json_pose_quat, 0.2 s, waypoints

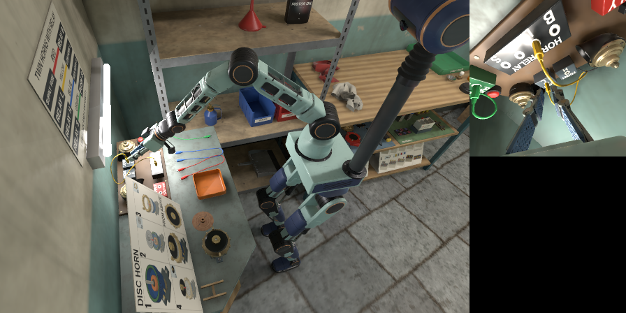R 756 -189 95, 71 -13 -69, 24 97 6, 21. Base. Camera 532 658 1017, -17 -63 -76, -98 22 4
{"arm": {"position": [0.756, -0.189, 0.095], "rotation": [0.394, 0.124, 0.910, -0.019], "gripper": 0.021}, "base": [0.000, 0.000, 0.000]}

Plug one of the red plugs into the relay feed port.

{"arm": {"position": [0.721, -0.182, 0.130], "rotation": [0.390, 0.102, 0.915, -0.028]}}
